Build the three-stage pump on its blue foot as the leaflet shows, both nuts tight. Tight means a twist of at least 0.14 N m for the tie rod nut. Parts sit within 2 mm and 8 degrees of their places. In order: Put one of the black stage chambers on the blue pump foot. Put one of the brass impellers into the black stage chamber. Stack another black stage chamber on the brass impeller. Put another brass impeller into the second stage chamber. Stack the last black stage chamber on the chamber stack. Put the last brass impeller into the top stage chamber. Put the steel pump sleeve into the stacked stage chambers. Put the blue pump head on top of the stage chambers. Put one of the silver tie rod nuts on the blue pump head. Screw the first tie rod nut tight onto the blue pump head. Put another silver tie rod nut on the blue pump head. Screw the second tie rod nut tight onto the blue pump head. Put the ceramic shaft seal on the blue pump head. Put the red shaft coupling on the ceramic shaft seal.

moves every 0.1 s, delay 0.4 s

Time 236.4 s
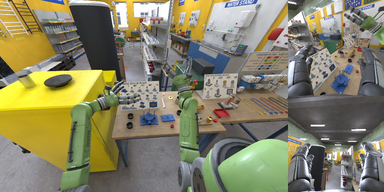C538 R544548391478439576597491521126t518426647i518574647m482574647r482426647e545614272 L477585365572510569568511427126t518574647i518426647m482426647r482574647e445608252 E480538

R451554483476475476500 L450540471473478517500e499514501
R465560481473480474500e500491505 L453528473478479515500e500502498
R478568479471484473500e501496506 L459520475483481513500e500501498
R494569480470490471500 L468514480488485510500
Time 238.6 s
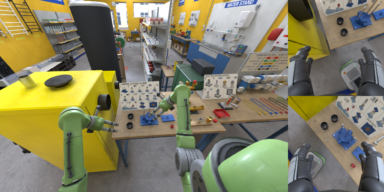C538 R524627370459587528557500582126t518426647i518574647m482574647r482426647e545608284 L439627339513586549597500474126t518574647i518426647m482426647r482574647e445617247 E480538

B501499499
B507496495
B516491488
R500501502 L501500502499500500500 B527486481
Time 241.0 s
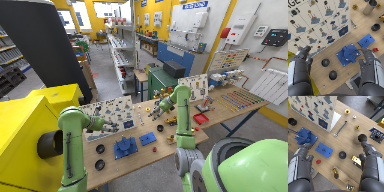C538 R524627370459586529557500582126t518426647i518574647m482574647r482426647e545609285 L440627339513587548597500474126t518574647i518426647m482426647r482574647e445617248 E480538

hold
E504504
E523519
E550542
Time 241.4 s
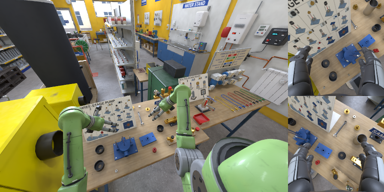C538 R524627369459587528557500582126t518426647i518574647m482574647r482426647e545608283 L439627338513587548597500474126t518574647i518426647m482426647r482574647e445617246 E480538

E571559
E572561
E552543
hold
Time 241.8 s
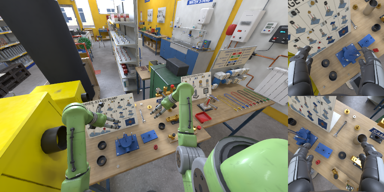C540 R530626369460587530561500580126t518426647i518574647m482574647r482426647e547608282 L445626342515587547595500470126t518574647i518426647m482426647r482574647e446616250 E483541

hold
hold
hold
hold
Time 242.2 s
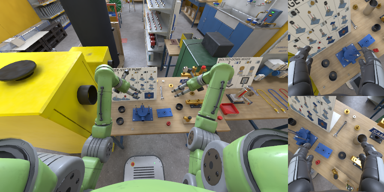C553 R567622359470587540580500560126t518426647i518574647m482574647r482426647e560603271 L477622356527587542584500445126t518574647i518426647m482426647r482574647e453612267 E499554

hold
L493510498502495499500t500498500i500502500m500502500r500498500
L485522497504490499500t500492500i500508500m500508500r500492500
L479531496506485498500t500488500i500512500m500512500r500488500
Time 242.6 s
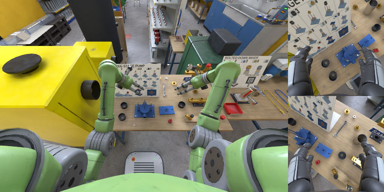C554 R570622358471587541581500558126t518426647i518574647m482574647r482426647e561603270 L480622357528587541582500443126t518574647i518426647m482426647r482574647e454611268 E500555

L476537496508482497500t500489500i500511500m500511500r500489500
L473541496509481497500t500492500i500511500m500511500r500489500
L472542496509480498500t500494500i500511500m500511500r500489500
L473543496509480498500t500495500i500511500m500511500r500489500
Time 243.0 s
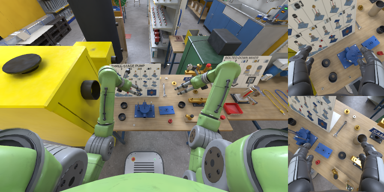C554 R570622358471587541581500558126t518426647i518574647m482574647r482426647e561603269 L476628357525585547588501452121t518569647i518431647m482431647r482569647e453615264 E500555

L475543496509481498500t500495500i500511500m500511500r500489500
L480542497507484498500t500493500i500504500m500504500r500496500
L486539498505489499500t500492500i500504500m500504500r500496500
L492532498503494500500t500491500i500504500m500504500r500496500
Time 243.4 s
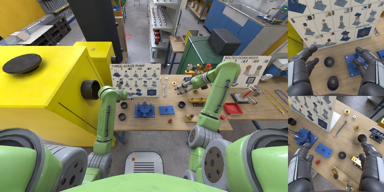C554 R570622358471587541581500558126t518426647i518574647m482574647r482426647e561603270 L464645356512577562598501479096t518557647i518445647m482445647r482555647e452627248 E500555

L497524498502497500500t500501500i500505500m500505500r500495500
L500513499t500492500i500519498m500519498r500481498
L500504499t500499500i500501500m500501500r500499500
L500500499t500496500
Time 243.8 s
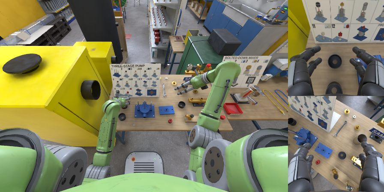C554 R570622358471587541581500558126t518426647i518574647m482574647r482426647e561603270 L456663355501572570600500499080t518549647i518453647m482453647r482547647e451632237 E500555

hold
hold
hold
hold
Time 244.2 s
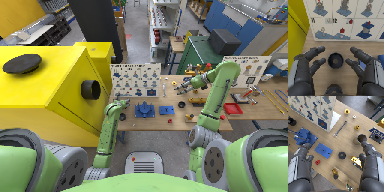C554 R570622358471587541581500558126t518426647i518574647m482574647r482426647e561603270 L456668355500571571600500501065t518544647i518462646m482462646r482538646e450633234 E500555

hold
hold
L500499500
hold
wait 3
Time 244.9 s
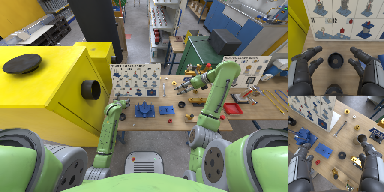C554 R570622358471587541581500558126t518426647i518574647m482574647r482426647e561603270 L456668355500571571600500501071t518544647i518456647m482456647r482544647e450633234 E500555

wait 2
L499508498
L499517497
L499519498
L499516499
L499514499
L500514498
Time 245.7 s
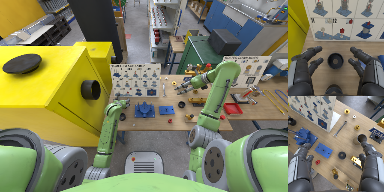C554 R570622358471587541581500558126t518426647i518574647m482574647r482426647e561603270 L456669355500571571600500501071t518544647i518456647m482456647r482544647e450633234 E500555

L500508498
hold
hold
hold
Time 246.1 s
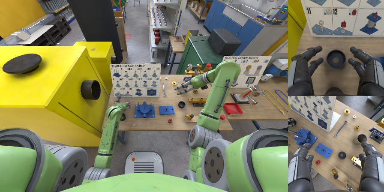C554 R570622358471587541581500558126t518426647i518574647m482574647r482426647e561603270 L456676355500571571600500501071t518544647i518456647m482456647r482544647e450635234 E500555

Lt500514500i500487500m500511500r500489500
Lt500510501i500488500
Lt500512500i500486499
Lt500509500i500489499
Lt500509499i500491499m500503499r500497499
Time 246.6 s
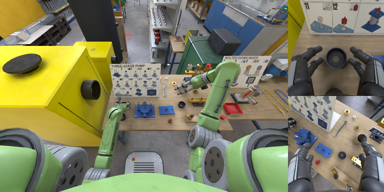C554 R570622358471587541581500558126t518426647i518574647m482574647r482426647e561603270 L456679355500571571600500501071t518544647i518456647m482456647r482544647e450635233 E500555

Lt500508499i500493499m500505499r500495499
Lt500508499i500494499m500507498r500493498
Li500494500m500508499r500492499
Lt500506500i500495500m500509499r500491499
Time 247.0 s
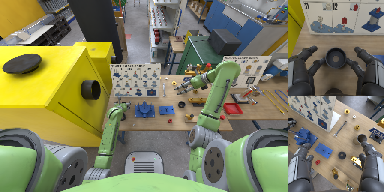C554 R570622358471587541581500558126t518426647i518574647m482574647r482426647e561603270 L456679355500571571600500501100t518558648i518442647m482465647r482535647e450635233 E500555

Lt500506499i500495500m500510499r500490499
hold
hold
L500486500
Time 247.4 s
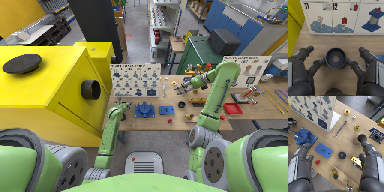C554 R570622358471587541581500558126t518426647i518574647m482574647r482426647e561603270 L456679355500571571600500501117t518567647i518434646m482466646r482534646e450635233 E500555

L500470500
L500457499
L500450499
L502446498e501494510
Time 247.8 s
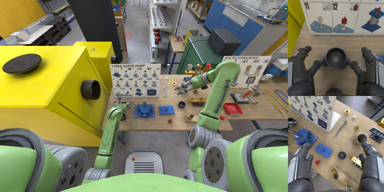C554 R570622358471587541581500558126t518426647i518574647m482574647r482426647e561603270 L456679355500571571600500501126t518574646i518428646m482466647r482534647e450635233 E500555

L507446498
L519451495
L531459491500501500500
L542470488
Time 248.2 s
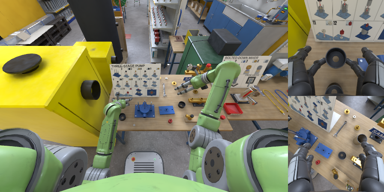C554 R570622358471587541581500558126t518426647i518574647m482574647r482426647e561603270 L456662355500570571600500501126t518574646i518428646m482466647r482534647e451632235 E500555

L548478487501500500500
L551484487
L552486486
L549487487
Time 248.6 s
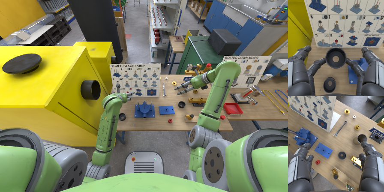C554 R570621358471587541581500558126t518426647i518574647m482574647r482426647e561603270 L464642353500570571600500500126t518574646i518428646m482466647r482534647e450629239 E500555

L545489488
L534495490501501499500
L522499493
L510501496
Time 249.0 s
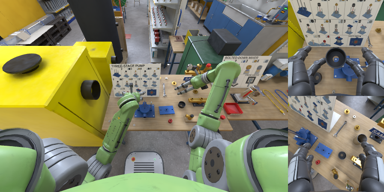C554 R570621358471587541581500558126t518426647i518574647m482574647r482426647e561603270 L485634348499570572600501501126t518574646i518428646m482466647r482534647e451626244 E500555

hold
hold
hold
hold
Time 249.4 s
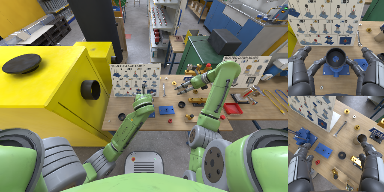C554 R570622358471587541581500558126t518426647i518574647m482574647r482426647e560603270 L500631344500569573600500500126t518574646i518428646m482466647r482534647e455625248 E500555

hold
L499510498501499500500
L498522497503499501500
L498530497
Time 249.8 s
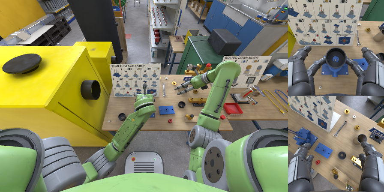C554 R570621358471587541581500558126t518426647i518574647m482574647r482426647e561603270 L501631344500569572600500500126t518574646i518428646m482466647r482534647e455625249 E500555

L499533498501500500500
L500535499
L500534499
L499534498
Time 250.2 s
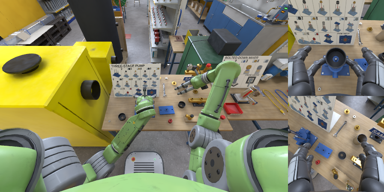C554 R570621358471587541581500558126t518426647i518574647m482574647r482426647e561603270 L501638343499567574600501501126t518574646i518428646m482466647r482534647e453627247 E500555

L499533498
L499529499
L499523499
L500513499
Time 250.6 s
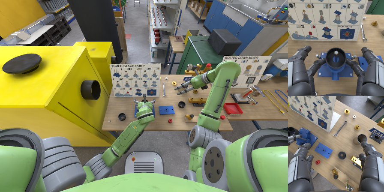C554 R570621358471587541581500558126t518426647i518574647m482574647r482426647e561603270 L501651343499567574600501501126t518574646i518428646m482466647r482534647e450630244 E500555

hold
hold
L499499498
hold
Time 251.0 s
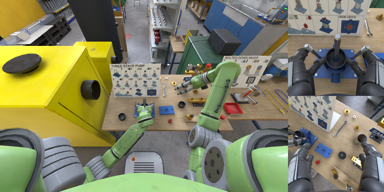C554 R570621358471587541581500558126t518426647i518574647m482574647r482426647e561603270 L501664343499567574600501501126t518574646i518428646m482466647r482534647e449632242 E500555

hold
hold
L500500500496500499500
L500501501493500499500
L499502500494500499500
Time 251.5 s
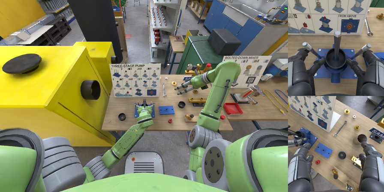C554 R570621358471587541581500558126t518426647i518574647m482574647r482426647e561603270 L501665343499567574600500501126t518574646i518428646m482466647r482534647e448632242 E500555

L499502499
L499501500
hold
L499500499502500500500
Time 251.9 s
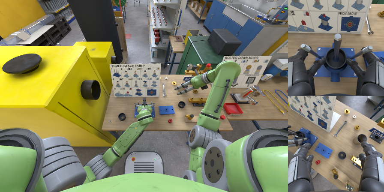C554 R570621358471587541581500558126t518426647i518574647m482574647r482426647e561603270 L501665344500572570600499501126t518574646i518428646m482466647r482534647e450632243 E500555

L500501498504500500500
L500501498504500500500
L499501498503500500500
L499501498
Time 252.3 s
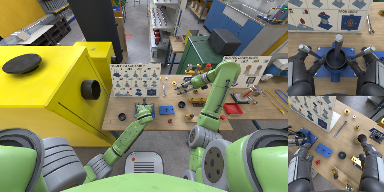C554 R570621358471587541581500558126t518426647i518574647m482574647r482426647e561603270 L501666344500572569600499501126t518574646i518428646m482466647r482534647e450632243 E500555

hold
hold
Lt500506498i500494498m500492500r500508500
Lm500488500r500512500
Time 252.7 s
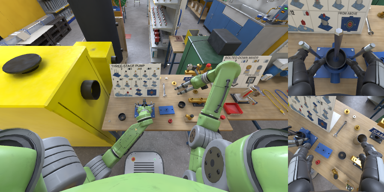C554 R570621358471587541581500558126t518426647i518574647m482574647r482426647e561603270 L501667343500569572600499501126t518574646i518428646m482466647r482534647e449632242 E500555

Lt500506498m500487500r500513500
Lt500505498i500496499m500494500r500506500
Lt500505498i500496499m500499500r500501500
Lt500505498i500496499m500502500r500497500
Lt500504498i500496499m500504500r500494500
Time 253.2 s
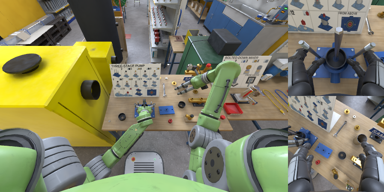C554 R570621358471587541581500558126t518426647i518574647m482574647r482426647e561603270 L501667343500569572600499501126t518579644i518423644m482460647r482540647e449632242 E500555

Li500496499m500506500r500492499
Li500498499r500497500
Lt500499500m500501500r500501500
Lm500498500r500503500
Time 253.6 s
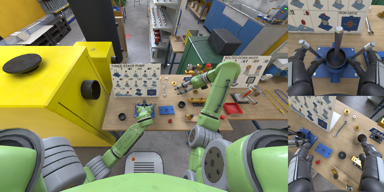C554 R570621358471587541581500558126t518426647i518574647m482574647r482426647e561603270 L501667343500569572600499501126t518586641i518418643m482459647r482541647e449632242 E500555

hold
R501500500500501500500t500503500i500497500m500497500r500503500 L499498498500501500500r500502500
R509506505501506500500t500508500i500492500m500492500r500508500 L499491490500502500500
R519512510502512500500t500512500i500488500m500488500r500512500 L499481481500505500500m500499500
R528517514503517500500t500511500i500489500m500489500r500511500 L499472474500512500500
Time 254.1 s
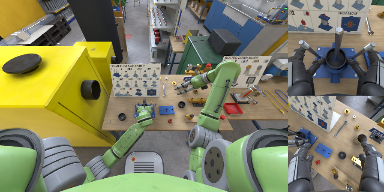C554 R570621358471587541581500558126t518426647i518574647m482574647r482426647e561603270 L501667343500569572600499501126t518586641i518416642m482463647r482538647e449632242 E500555

R534521518504520500500t500508500i500489500m500489500r500511500 L498466471498518501500
R537523520505523499500t500506500i500489500m500489500r500511500 L492463482491518502500
R539524521505524499500t500505500i500489500m500489500r500511500 L485462498485516504500e517489508
R539524522505524499500t500505500i500489500m500489500r500511500 L473469514484512505500
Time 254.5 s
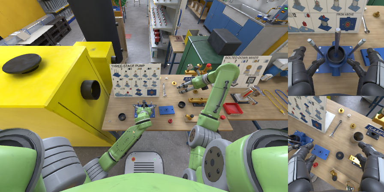C554 R576625361475586545588500548112t518436647i518564647m482564647r482436647e561605270 L501661338505569572600499495126t518585641i518416642m482461647r482539647e446631239 E500555

R539525522505524499500t500507500i500489500m500489500r500511500 L463478524486509505500
R539525522505525499500t500508500i500489500m500489500r500511500 L456483527489507505500
R539524522505524499500t500509500i500489500m500489500r500511500 L454484527491507504500
R538523521506524499500t500509500i500488500m500488500r500512500 L453484525494507502500
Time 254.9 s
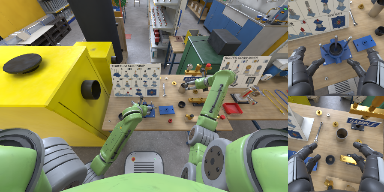C554 R592635371492583555599498517091t518444647i518551647m482551647r482449647e564611273 L497646333518579559595500470126t518585641i518416642m482461647r482539647e445627236 E500555

R537523521506524498500t500509500i500488500m500488500r500512500 L452484523497507501500
R536526520505523498500t500508500i500488500m500488500r500512500 L452485522499507501500
R532528519504521499500t500511500i500494500m500494500r500506500e504501510 L453486521501507500500e492493528
R520530518503514499500t500512500i500494500m500494500r500506500 L457487517502506499500
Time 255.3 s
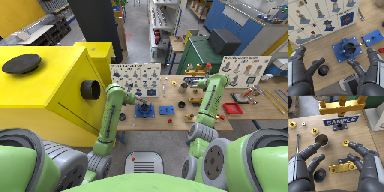C554 R610646381512580559598499482068t518454647i518538647m482538647r482462647e567615277 L478639344520588543591500459126t518585641i518416642m482461647r482539647e452621248 E500555

R507529517t500513500i500496500m500496500 L461488511503505499500
R500522516t500503499i500492498m500492498r500508498 L470489506503504499500
R498514514t500510496i500482494m500482494r500518494 L479493502502503499500
R499506509t500502499i500498499m500498499r500502499 L489496500502502500500
